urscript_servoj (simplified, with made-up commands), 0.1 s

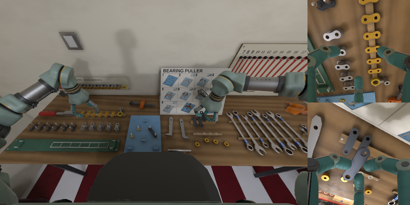R joints 107 52 -120 111 -110 83 -54, 470 -289 83, 0 1 -100, -8 -100 -1, 23, tips 0 -22 133, 15 10 132, -15 10 132. L joints 68 59 -60 98 -145 126 11, 499 381 101, 0 0 -100, 94 35 0, 73, tips 0 45 146, 39 -22 147, -38 -22 146. Torso joints 332. Base. Head 0 46. Camera 120 0 568, 69 0 -73, 0 -100 0
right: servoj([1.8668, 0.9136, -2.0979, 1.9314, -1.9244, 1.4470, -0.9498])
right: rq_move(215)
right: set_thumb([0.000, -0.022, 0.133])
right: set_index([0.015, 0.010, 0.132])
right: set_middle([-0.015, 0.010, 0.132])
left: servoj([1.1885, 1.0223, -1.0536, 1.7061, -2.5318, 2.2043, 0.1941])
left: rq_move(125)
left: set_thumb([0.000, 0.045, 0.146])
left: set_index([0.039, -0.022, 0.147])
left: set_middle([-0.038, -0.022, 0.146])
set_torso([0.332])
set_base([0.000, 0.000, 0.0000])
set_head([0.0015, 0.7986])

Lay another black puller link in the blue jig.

right: servoj([1.8175, 0.7362, -2.0099, 2.0257, -1.9586, 1.4638, -0.5494])
right: rq_move(243)
right: set_thumb([0.000, -0.019, 0.131])
right: set_index([0.013, 0.008, 0.131])
right: set_middle([-0.014, 0.008, 0.131])
left: servoj([1.1875, 1.0255, -1.0521, 1.7056, -2.5332, 2.2066, 0.2038])
left: rq_move(124)
left: set_middle([-0.039, -0.022, 0.146])
set_base([0.000, 0.000, 0.0002])
